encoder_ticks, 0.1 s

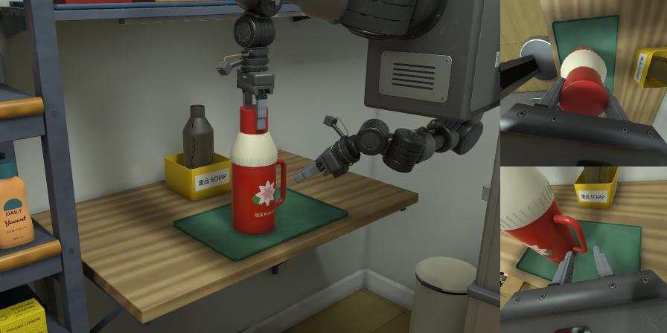R joints 17 24 -83 117 62 -55 5, 435 -72 130, 78 26 -57, 32 -95 0, 36. L joints 104 3 -113 96 -66 11 -113, 500 40 281, 0 0 -100, 91 -42 0, 66. Torso joints 909. Base. Camera -329 975 588, 63 -70 -32, -74 -67 0
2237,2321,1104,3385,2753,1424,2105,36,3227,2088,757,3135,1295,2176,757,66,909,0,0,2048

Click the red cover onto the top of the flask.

2236,2322,1103,3384,2753,1426,2106,36,3228,2088,758,3137,1294,2176,759,54,909,0,0,2048
